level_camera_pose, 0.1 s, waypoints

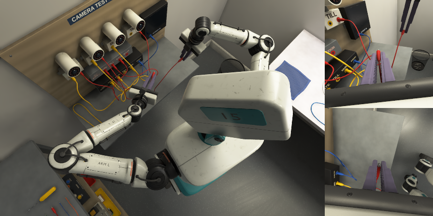R 153 827 608, -15 98 12, 71 20 -68, 10. L -18 809 467, 28 35 90, 96 0 -30, 10. Base. Camera 1038, 4 94 34, 100 -4 0
R538707402485598512571520432010 L495702367528535590596500470010 B500500500

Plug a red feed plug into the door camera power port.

R536701400473595513582530452000 L491703371503535594600500497000
